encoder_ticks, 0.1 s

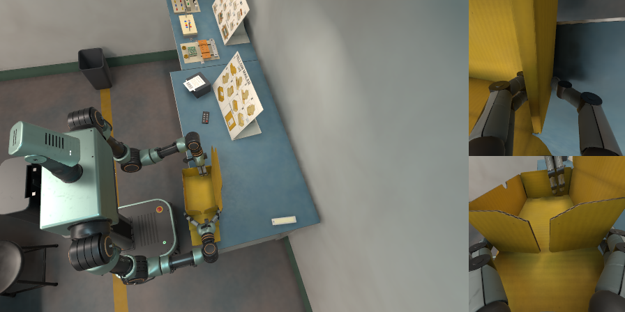R joints 2 11 87 77 -88 3, 437 -97 842, 3 91 -41, 100 -6 -5, 126, tips 0 -89 137, 12 85 139, -12 88 138. L joints 9 -7 100 13 -100 -91, 489 117 825, 13 -35 -93, 11 94 -34, 9, tips 0 13 145, 12 -14 144, -12 -13 144. Torso joints 734. Base. Camera 411 -397 2167, 18 38 -91, 96 -26 8
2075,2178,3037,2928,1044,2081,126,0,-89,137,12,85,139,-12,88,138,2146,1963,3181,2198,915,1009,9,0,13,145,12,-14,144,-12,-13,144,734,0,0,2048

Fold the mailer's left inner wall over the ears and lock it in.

2075,2177,3037,2928,1043,2083,126,0,-87,138,12,84,140,-12,86,139,2146,1963,3177,2196,918,1008,1,0,-8,134,12,-2,140,-12,1,139,734,0,0,2048
